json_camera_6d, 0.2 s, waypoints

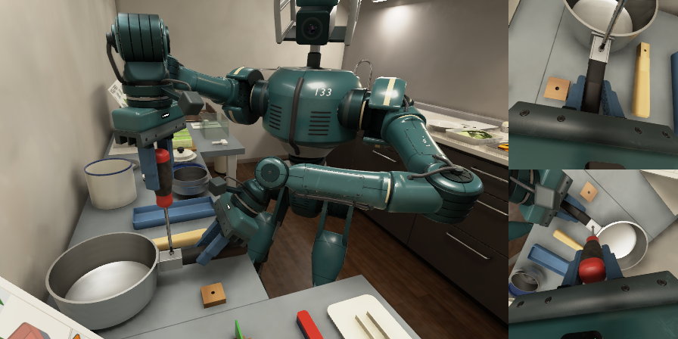R -157 13 461, -2 91 41, -33 38 -87, 29. L -102 163 546, -66 75 9, -33 -39 86, 27. Base. Camera 1280, 3 -91 -40
{"right": {"position": [-0.157, 0.013, 0.461], "rotation": [0.944, 0.153, -0.293, -0.330, 0.376, -0.866], "gripper": 0.029}, "left": {"position": [-0.102, 0.163, 0.546], "rotation": [-0.675, -0.535, -0.508, -0.332, -0.395, 0.857], "gripper": 0.027}, "base": [0.000, 0.000, 0.000]}

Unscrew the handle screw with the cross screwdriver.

{"right": {"position": [-0.158, 0.018, 0.460], "rotation": [0.981, -0.053, 0.188, 0.193, 0.404, -0.894], "gripper": 0.001}, "left": {"position": [-0.103, 0.163, 0.545], "rotation": [-0.674, -0.536, -0.508, -0.331, -0.395, 0.857], "gripper": 0.000}, "base": [0.000, 0.000, 0.000]}
